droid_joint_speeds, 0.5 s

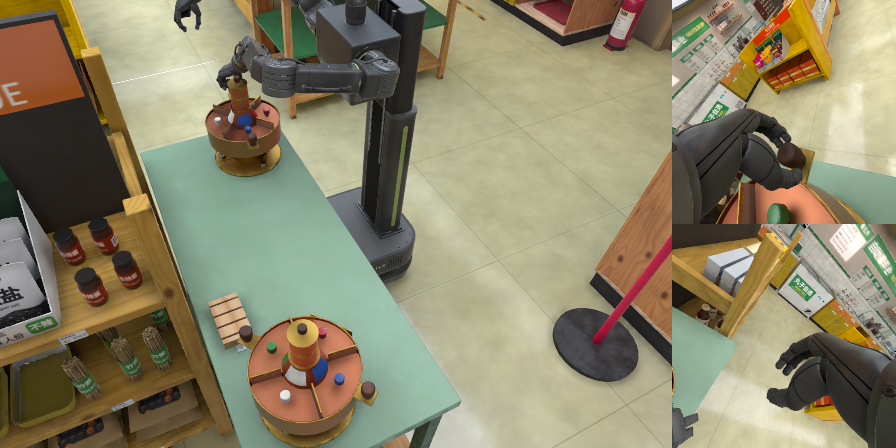R joints 153 53 -132 108 94 -72 57, 510 -278 392, 0 -1 -100, 98 -20 0, 26, tips 13 20 104, 20 59 105, 6 58 106, -8 34 55, -18 32 50. L joints 102 -2 -102 99 63 -55 69, 424 -200 189, 2 -5 -100, -70 71 -5, 37, tips 12 -14 104, 20 -63 105, 5 -64 105, -8 -34 56, -18 -33 50. Torso joints 666. Base. Camera 767 1346 1170, -30 -61 -74, -90 43 1

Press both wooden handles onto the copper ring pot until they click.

[-0.19, 0.28, 0.14, 0.39, -0.17, 0.15, -0.17, 0.91, -0.002, 0.010, 0.000, 0.000, -0.012, 0.000, 0.000, -0.015, 0.000, 0.000, 0.000, 0.000, 0.000, 0.000, 0.000, 0.21, 0.13, 0.24, -0.07, 0.44, -0.08, -0.42, 0.54, 0.000, 0.000, 0.000, 0.000, 0.000, 0.000, 0.000, 0.000, 0.000, 0.000, 0.000, 0.000, 0.000, 0.000, 0.000, 0.003, 0.000, 0.000, 0.000]
